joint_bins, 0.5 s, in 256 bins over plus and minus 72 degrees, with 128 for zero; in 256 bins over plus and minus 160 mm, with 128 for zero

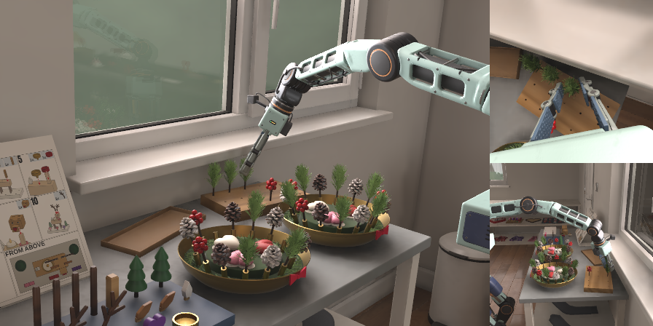R joints 7 75 -16 39 -138 -55 116, 805 -70 99, 35 25 -90, 57 -82 -1, 38. Torso joints 352. Base. Camera -306 1209 596, 63 -72 -28, -74 -67 6

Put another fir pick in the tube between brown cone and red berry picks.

127 125 127 129 128 126 129 64 128 128 128 128
